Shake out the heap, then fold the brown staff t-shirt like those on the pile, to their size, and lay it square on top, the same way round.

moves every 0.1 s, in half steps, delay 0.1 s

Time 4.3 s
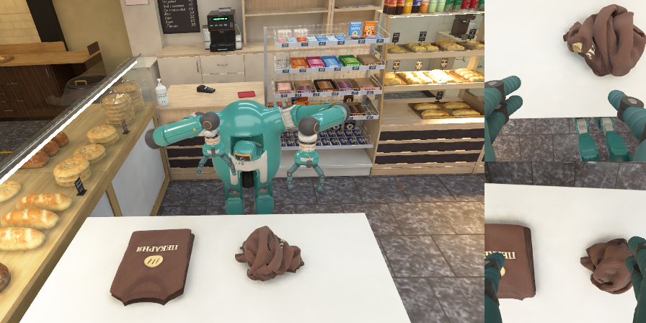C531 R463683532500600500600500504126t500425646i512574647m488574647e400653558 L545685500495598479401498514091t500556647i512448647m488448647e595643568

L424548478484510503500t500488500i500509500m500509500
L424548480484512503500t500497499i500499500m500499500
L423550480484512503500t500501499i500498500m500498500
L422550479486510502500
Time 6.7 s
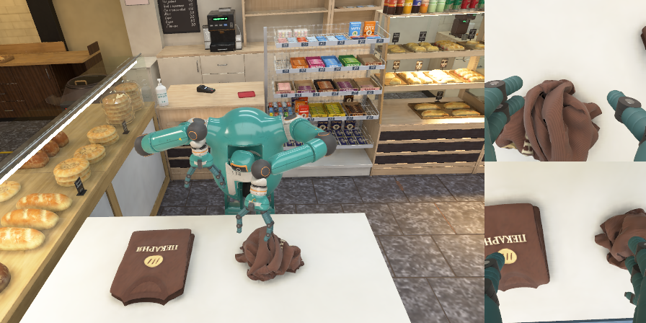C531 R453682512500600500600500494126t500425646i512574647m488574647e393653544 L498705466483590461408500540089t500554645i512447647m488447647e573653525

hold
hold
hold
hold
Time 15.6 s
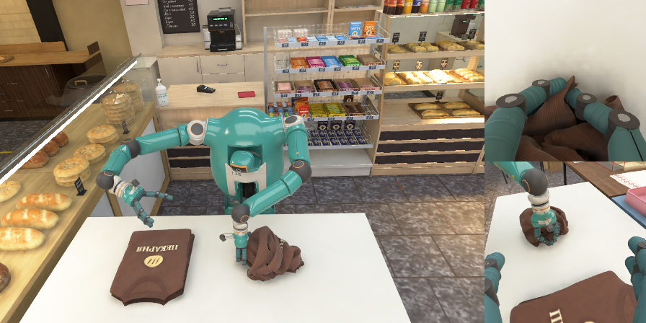C531 R412692488586543472469500405126t500425646i512574647m488574647e361675579 L484757484494600500496500600005t500507646i512493648m488476645e550681521

Lt500472482i500526486
Lt500473483i500527486m500510497
Lm500506498
hold
Lt500473483
hold
L502498499
L507474497499498503500i500528486m500506498
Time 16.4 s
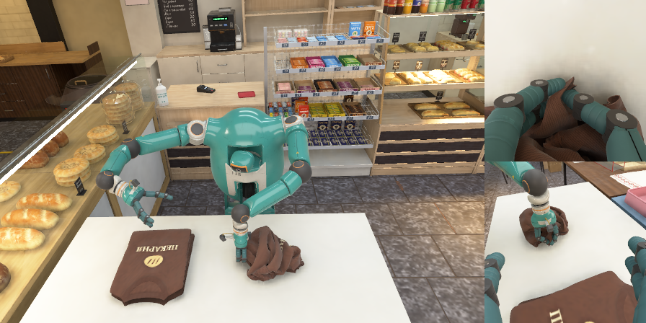C531 R412691488586543472469500405126t500425646i512574647m488574647e361675579 L484757484494600500496500600000t500505645i512492648m488487642e550681521

L514444496499496507500
L515428496498494512500
L516428497500494511500t500473483
L516430497500494511500
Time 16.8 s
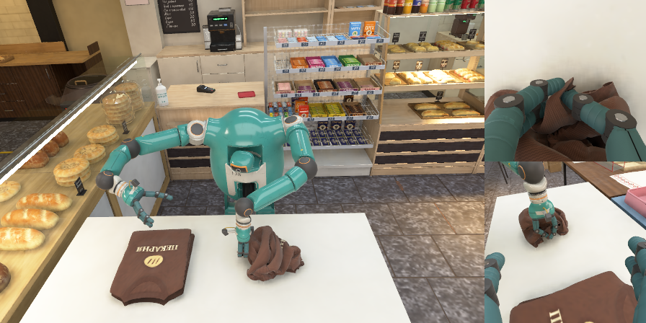C531 R412691488586542472469500405126t500425646i512574647m488574647e361675579 L486745483488599499492501600000t500504645i512492648m488487642e558674521

L515428496500494511500i500529485
L515430496499494509500i500530485m500507498
L517430495498494512500
L524422494495492519500
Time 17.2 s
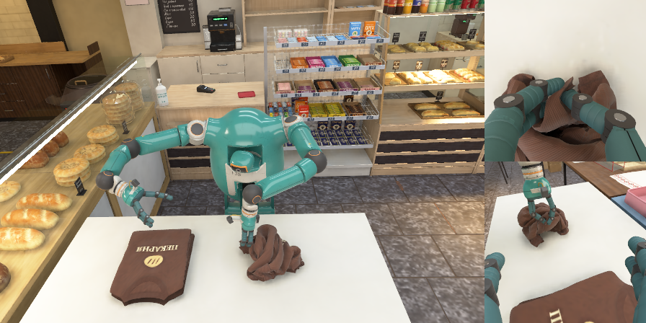C531 R412691488586542472469500405126t500425646i512574647m488574647e361675579 L489729483481598497488500599000t500504645i512491648m488487643e567667522

L529416492491488525500t500473482m500507497
L533414490490484528500e578468525
L534414492491484530500
L534412492489484531500
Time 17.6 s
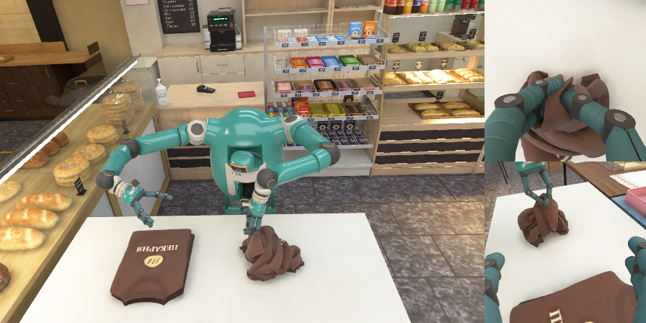C531 R412691488586542472469500405126t500425646i512574647m488574647e361675579 L495711481463592488478503597000t500504645i512491649m488488643e583660527

L534416492489484531500
L533414490489486531500
L533414490489486531500i500531484
L531414491488484529500
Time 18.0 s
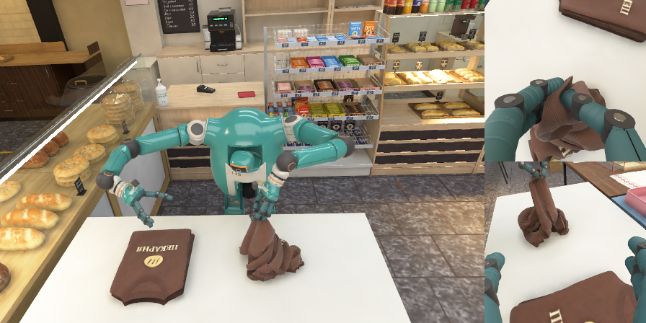C531 R412691488586542472469500405126t500425646i512574647m488574647e361675579 L502692478445580476466505594000t500503645i512491649m488488643e598658534

L531416491488484529500
L531414491489486531500
L532414493489486531500e540488537
L532414493489484531500t500473483e538486538
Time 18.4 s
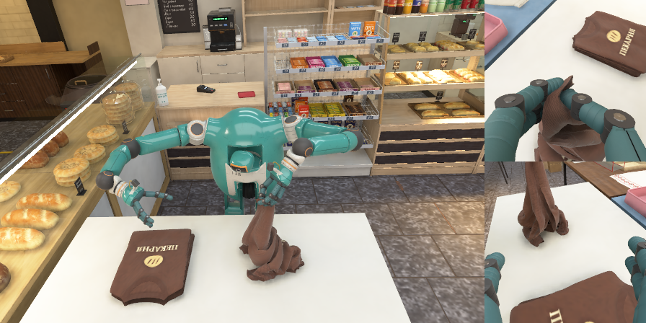C531 R412691488586542472469500405126t500425646i512574647m488574647e361675579 L509673476432564463454503589000t500503645i512491649m488488643e607656542

L531414491488486529500e532488534
L524414490489488524500
L519408489487488521500m500508497
L516406491484488518500
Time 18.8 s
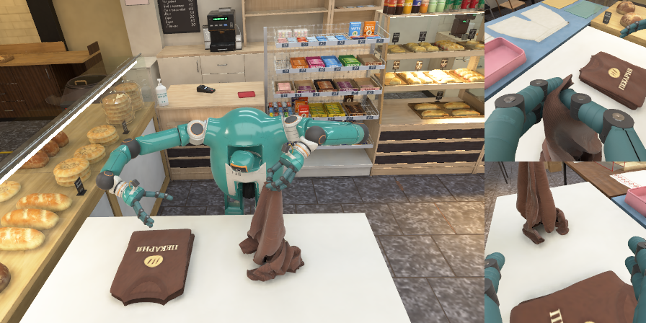C531 R412691488586543472469500405126t500425646i512574647m488574647e361675579 L514653474426546451445500583000t500502645i512490649m488487643e612653548

L516406491484488518500
L516406491486488517500
L516408491486488517500
L515408489484488518500
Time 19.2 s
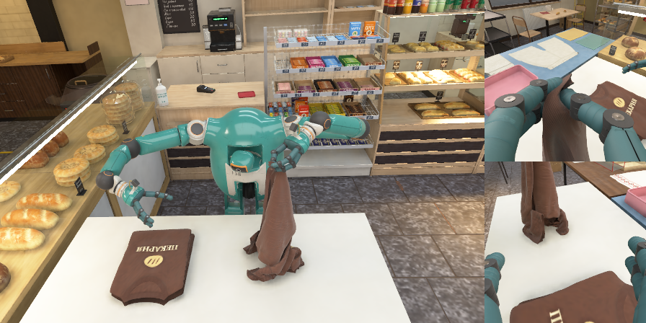C531 R412691488586543472469500405126t500425646i512574647m488574647e361675579 L518632472426530440437502578000t500502645i512490649m488487643e613649550

L515408489484490518500e497478508
L516406491484490518500
L518406490485488520500
L515410489486488519500
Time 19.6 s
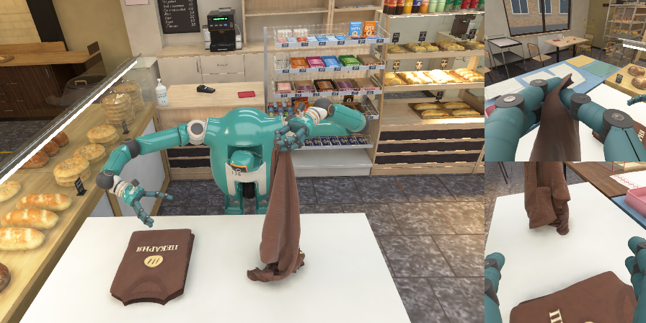C531 R412691488586543472469500405126t500425646i512574647m488574647e362675579 L521611470428512432431502573000t500502645i512490649m488487643e611644551

L514412492486490517500
L508446494491494510500
L503482497
L500500500
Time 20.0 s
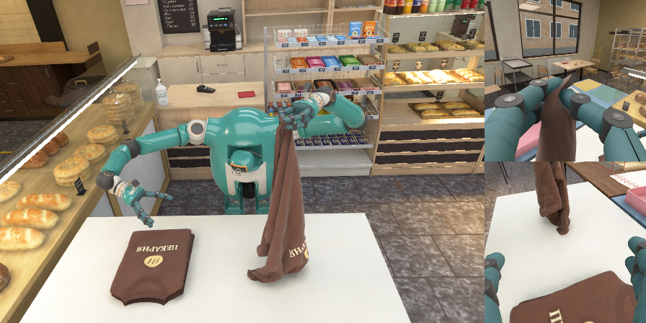C531 R412691488586543472469500405126t500425646i512574647m488574647e362675579 L524597468432500427427500568000t500502645i512490649m488487643e609642550

hold
hold
L500500500
hold
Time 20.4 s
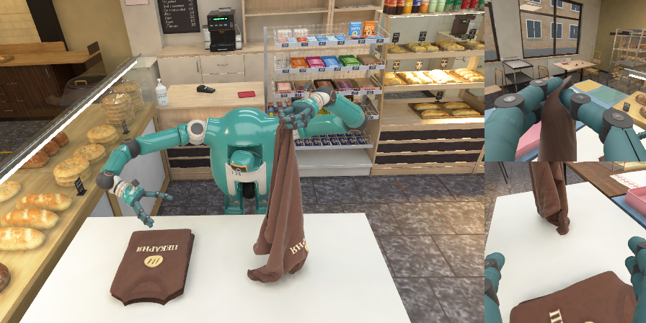C531 R412691488586543472469500405126t500425646i512574647m488574647e362675579 L524597468432500427427500568000t500502645i512490649m488487643e609642550

hold
E506495
E528477
E560450
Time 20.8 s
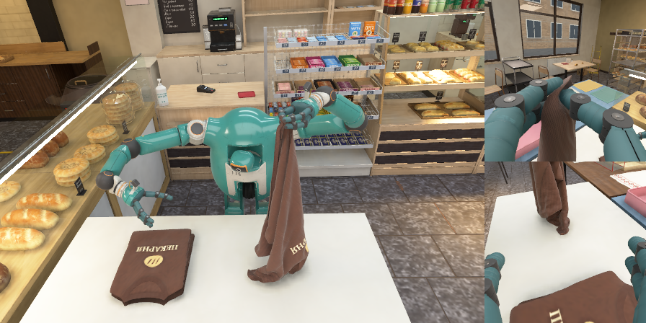C531 R412691488586543472469500405126t500425646i512574647m488574647e362675579 L524597468432500427427500568000t500502645i512490649m488487643e609642550

E590426
E606413
E601417
E577437
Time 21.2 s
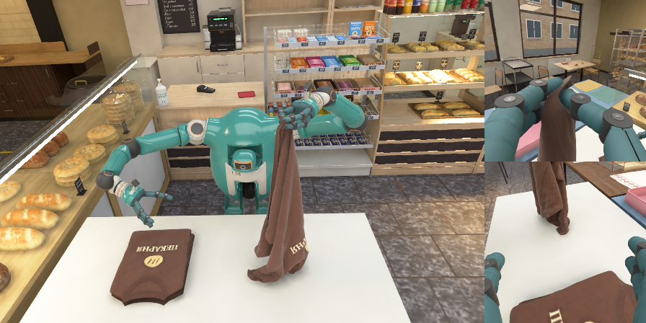C531 R412691488586543472469500405126t500425646i512574647m488574647e362675579 L524597468432500427427500568000t500502645i512490649m488487643e609642550

hold
hold
hold
hold
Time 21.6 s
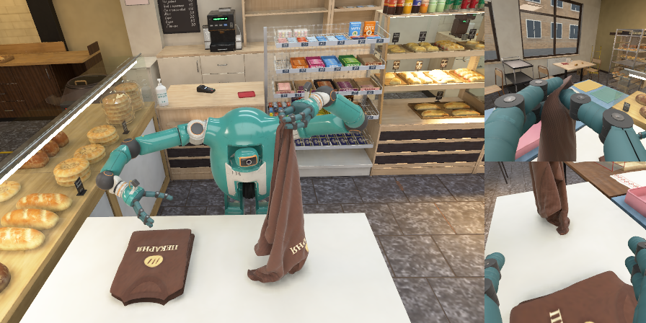C531 R412691488586543472469500405126t500425646i512574647m488574647e362675579 L524597468432500427427500568000t500502645i512490649m488487643e609642550

hold
hold
hold
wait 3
L500464500495498505500
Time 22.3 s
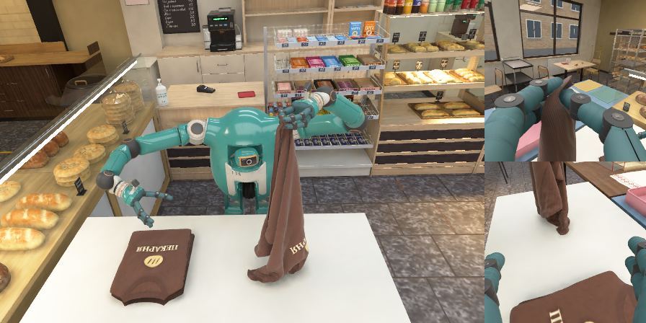C531 R412691488586543472469500405126t500425646i512574647m488574647e362675579 L524597468432500427427500568000t500502645i512490649m488487643e609642550

L500426500490496508500
L500410502488496510500
L498414500488496510500
L500414500488494510500
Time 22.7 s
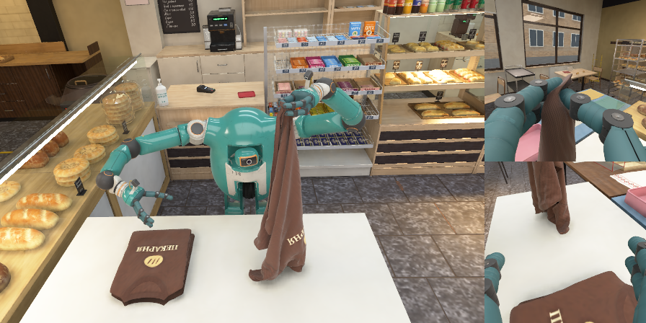C531 R412691488586543472469500405126t500425646i512574647m488574647e362675579 L524582468434491426425500567000t500502645i512490649m488487643e604637547

L500412500488494510500
L500414500488496510500e467466494
L500414500488496510500e466466498
L500414500488496510500
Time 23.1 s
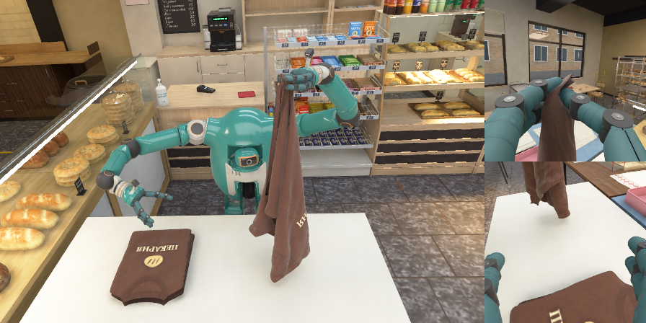C531 R412692488586543472469500405126t500425646i512574647m488574647e362675578 L524563468437480425423500564000t500502645i512490650m488487643e596630546

L500410502486496510500
L500416498488496510500
L500422498488496510500
L500450500493496507500
